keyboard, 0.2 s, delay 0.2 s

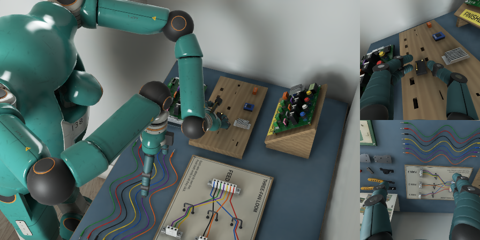R -13 1095 1004, 0 100 0, 24 0 97, 126, tips 0 -75 146, 12 74 147, -12 74 147. L 188 1308 1455, 38 47 79, 78 29 -55, 28, tips 0 23 145, 12 -22 146, -12 -22 147. Base. Camera 1357, 3 68 73, 100 -5 0

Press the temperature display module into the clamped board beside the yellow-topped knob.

L> f3 w1
